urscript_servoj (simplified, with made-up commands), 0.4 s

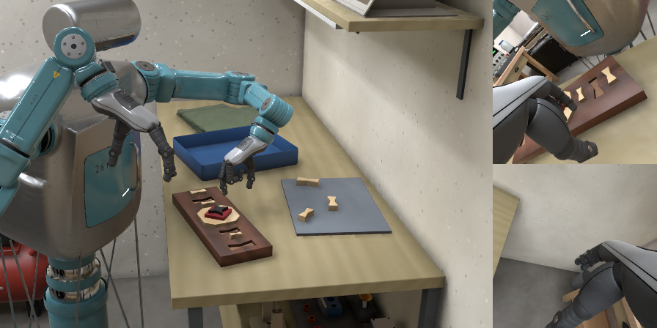R joints 98 60 -34 114 79 -115 42, 462 -329 1154, 0 0 -100, 100 0 0, 96, tips 15 -12 123, 21 106 124, 4 106 125. L joints 82 57 -73 109 117 -80 -72, 403 193 886, -1 -3 -100, 51 86 -3, 40, tips 15 -9 124, 15 -84 126, 6 -43 73. Torso joints 222. Base. Camera 1051 -1197 1588, -38 84 -38, 91 41 1
right: servoj([1.7129, 1.0407, -0.5849, 1.9859, 1.3797, -2.0137, 0.7298])
right: rq_move(0)
right: set_thumb([0.015, -0.012, 0.123])
right: set_index([0.021, 0.106, 0.124])
right: set_middle([0.004, 0.106, 0.125])
left: servoj([1.4343, 0.9919, -1.2750, 1.9071, 2.0384, -1.4015, -1.2553])
left: rq_move(149)
left: set_thumb([0.015, -0.009, 0.124])
left: set_index([0.015, -0.084, 0.126])
left: set_middle([0.006, -0.043, 0.073])
set_torso([0.222])
set_base([0.000, 0.000, 0.0000])

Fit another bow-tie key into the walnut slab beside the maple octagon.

right: servoj([1.7145, 1.0402, -0.5843, 1.9849, 1.3806, -2.0148, 0.7297])
left: servoj([1.5033, 0.8221, -1.2871, 1.4930, 2.0146, -1.4271, -1.2850])
left: rq_move(148)
left: set_index([0.015, -0.085, 0.126])
